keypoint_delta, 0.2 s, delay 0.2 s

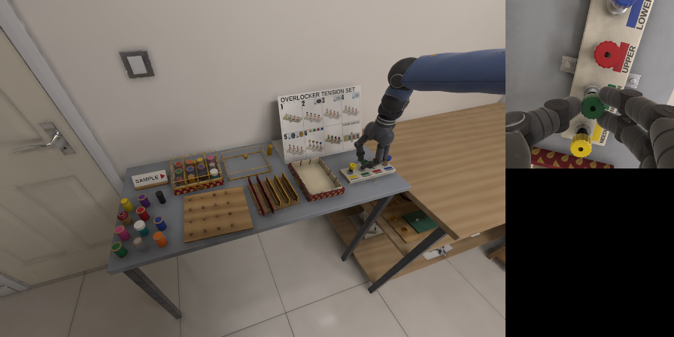R 471 580 659, 0 100 1, 46 1 -89, 17, tips 0 -20 176, 15 19 177, -15 19 178. Base. Head 4 43. Camera 655, 0 69 73, 100 1 0

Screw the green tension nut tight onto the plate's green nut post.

R503500500522501489478501512t500512496i500492497m500491497 B500500500 E500500
